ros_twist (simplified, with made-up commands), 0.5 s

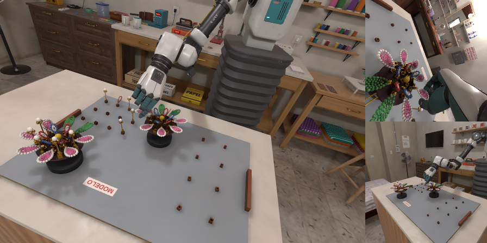R 534 -465 125, 13 -40 -91, 99 15 7, 11, tips 15 28 125, 15 65 126, 6 43 71, -9 41 63, -21 39 57. Base. Camera 1015 -361 475, -80 5 -60, -7 98 16

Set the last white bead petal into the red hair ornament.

twist: {linear: {x: 0.004, y: -0.002, z: -0.011}, angular: {x: -0.05, y: 0.00, z: -0.02}}
gripper: {position: 0.000}
thumb: {thumb_x: 0.000, thumb_y: 0.000, thumb_z: 0.000}
index: {index_x: 0.000, index_y: 0.000, index_z: 0.000}
middle: {middle_x: 0.000, middle_y: 0.000, middle_z: 0.000}
ring: {ring_x: 0.000, ring_y: 0.000, ring_z: 0.000}
little: {little_x: 0.000, little_y: 0.000, little_z: 0.000}
cmd_vel: {linear: {x: 0.000, y: 0.000}, angular: {z: 0.000}}
